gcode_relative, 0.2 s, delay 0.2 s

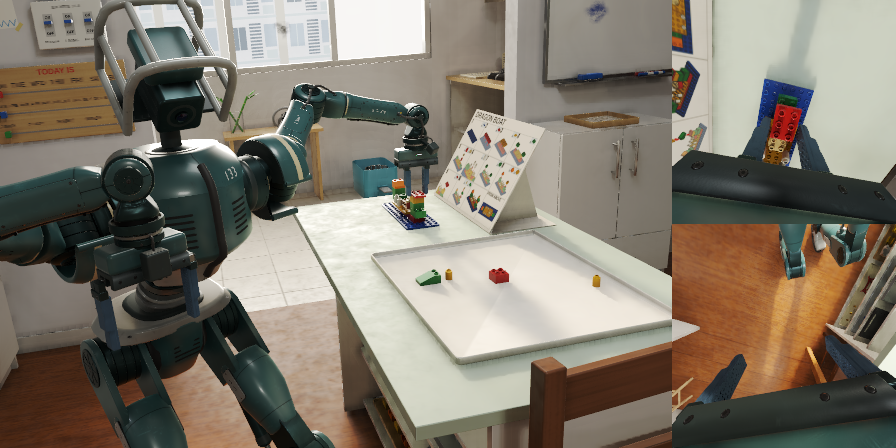R 343 -237 182, 0 0 -100, 0 100 0, 110. L 16 733 97, -1 0 -100, -54 -84 0, 37. Base. Camera 1091 -579 558, -70 65 -31, 69 72 -7

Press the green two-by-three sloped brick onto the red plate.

T2 G91 G1 X31.3 Y-33.4 Z9.7 A-0.3 B-0.7 C10.1 S39.9
